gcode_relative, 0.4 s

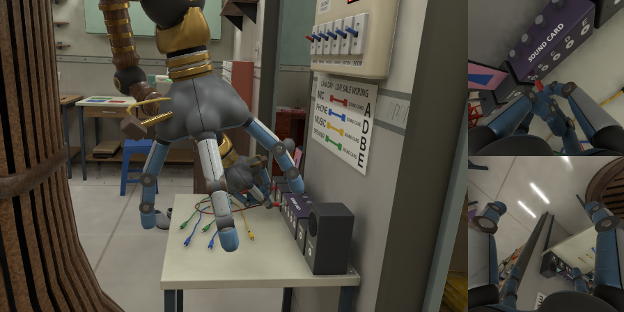R 398 -459 1048, 25 0 -97, 1 100 0, 195, tips 0 -110 179, 109 0 179, 0 109 179, -109 0 179. L 584 56 824, 67 0 -74, 0 -100 0, 2, tips 0 4 173, -26 0 110, 0 -17 172, 15 0 140. Base. Camera 356 -945 1248, 11 96 -26, 99 -10 4

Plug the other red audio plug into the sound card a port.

T2 G91 G1 X5.9 Y-0.1 Z0.4 A0.0 B0.0 C0.0 S0.0
T2 M100 (thumb) 0.0 2.5 2.5
T2 M100 (middle) -0.1 1.2 -0.8
